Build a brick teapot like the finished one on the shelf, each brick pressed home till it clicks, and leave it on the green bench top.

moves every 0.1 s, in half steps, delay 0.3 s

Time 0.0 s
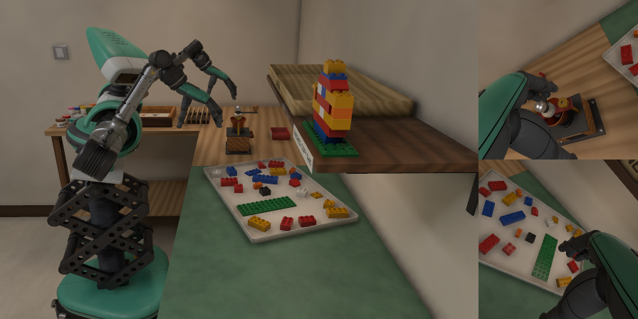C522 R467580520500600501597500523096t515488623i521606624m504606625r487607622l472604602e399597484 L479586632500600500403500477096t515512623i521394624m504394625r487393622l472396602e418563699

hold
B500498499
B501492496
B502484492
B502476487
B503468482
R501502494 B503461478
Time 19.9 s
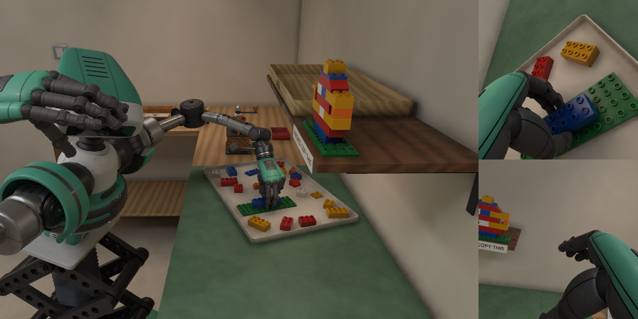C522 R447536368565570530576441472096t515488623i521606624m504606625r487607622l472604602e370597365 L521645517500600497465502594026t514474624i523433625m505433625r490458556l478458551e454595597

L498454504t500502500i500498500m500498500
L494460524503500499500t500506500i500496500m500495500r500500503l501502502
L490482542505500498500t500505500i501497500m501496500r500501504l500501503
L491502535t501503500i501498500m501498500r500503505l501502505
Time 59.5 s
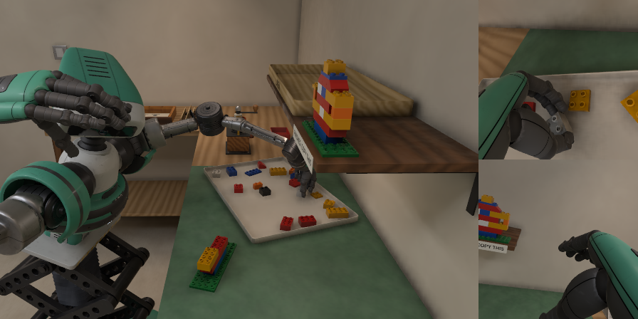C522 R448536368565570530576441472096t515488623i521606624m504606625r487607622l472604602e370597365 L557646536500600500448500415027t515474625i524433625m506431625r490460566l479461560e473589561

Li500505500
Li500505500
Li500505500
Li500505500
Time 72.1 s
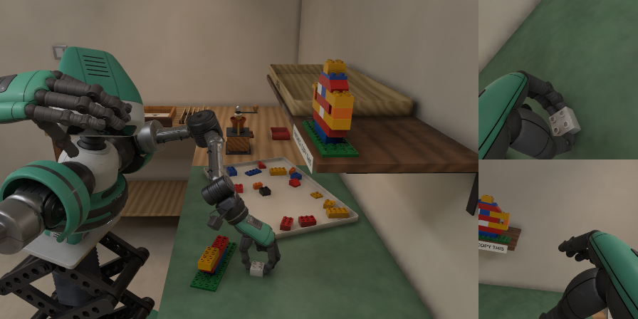C522 R448536368565570530576441472096t515488623i521606624m504606625r487607622l472604602e370597365 L511647437500600500402500520029t515477625i524433626m506433626r490459566l479461559e471587526

L488462503t503468488i498517494m500517493r500500497l501499497
L470432508500502500500e492458518
L446410517500504500500t503469488r500500497l501499498e488446525
L421412524500506500500i498516495l500500498e486444535
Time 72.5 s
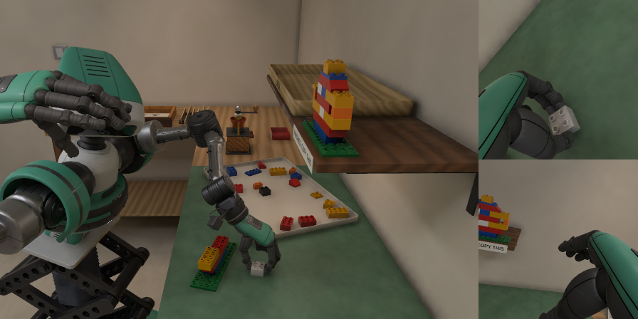C522 R448536368565570530576441472096t515488623i521606624m504606625r487607622l472604602e370597365 L510647437500600500402500520025t515473624i523432625m506433625r490460563l479461557e471587526

L406426528498506499500t503468488r500499497l500500498e486450540
L404462529500506500500e490466533
L419490523500506500500l500499498e494478524
L444510516r499499498
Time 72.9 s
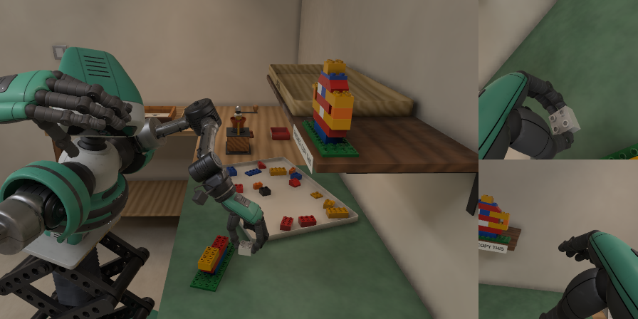C522 R448535368565570530576441472096t515488623i521606624m504606625r487607622l472604602e370597366 L501631440500600499403501522025t515474624i524433625m507433625r490460559l479460554e469577531

L473510507
L492504503
hold
hold
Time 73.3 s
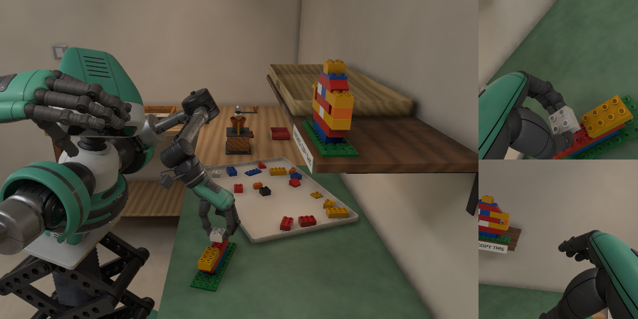C522 R448535368565570530576441472096t515488623i521606624m504606625r487607622l472604602e370597366 L484627444501600499403502526025t515474624i523433625m507433625r490458557l479459551e468572537

L499512502500502500500
L499524502
L500532500
L499530497
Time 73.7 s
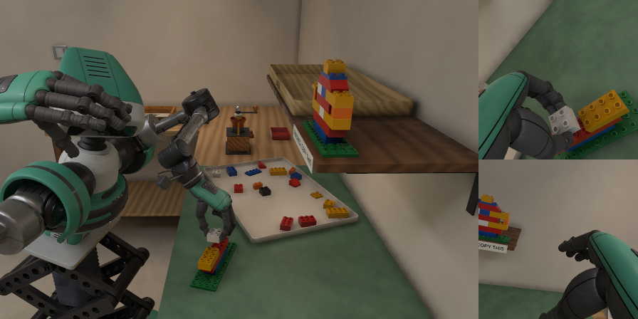C522 R448536368565570530576441472096t515488623i521606624m504606625r487607622l472604602e370597365 L483628445501600499403501526025t515474624i523433625m507433625r490458556l478459551e468572537

L499522497
L498512499
L500506500
L500508500
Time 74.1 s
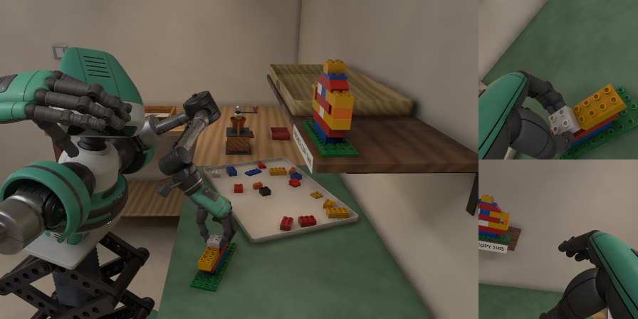C522 R448536368565570530576441472096t515488623i521606624m504606625r487607622l472604602e370597365 L483633445501600499404501527025t515474624i523433625m507433625r490458556l478459551e469574536

L500510500
L499514502
L499520502
L500524500
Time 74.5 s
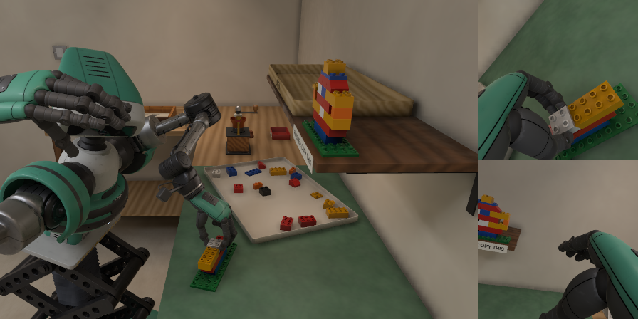C522 R448536368565570530576441472096t515488623i521606624m504606625r487607622l472604602e370597365 L483636445501600499404501527025t515474624i523433625m507433625r490458556l478459551e469575536

hold
L499518502501502503500
hold
hold
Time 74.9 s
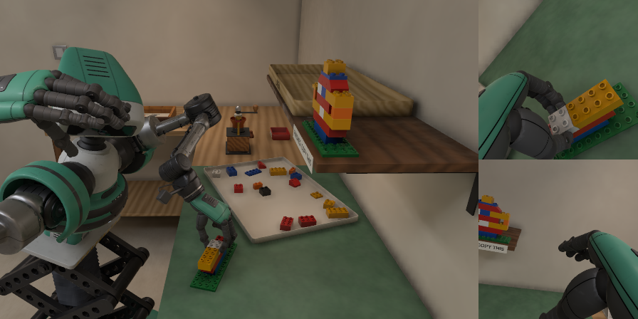C522 R448536368565570530576441472096t515488623i521606624m504606625r487607622l472604602e370597365 L483637444501600498404502527025t515474624i523433625m507433625r490458556l478459551e470576536

L499518502502500501500
L499514502t501483495i499508498m499508497e498498495
L500506500t499500500i500501500m500501500
L500502500t500501500i500499500m500499500
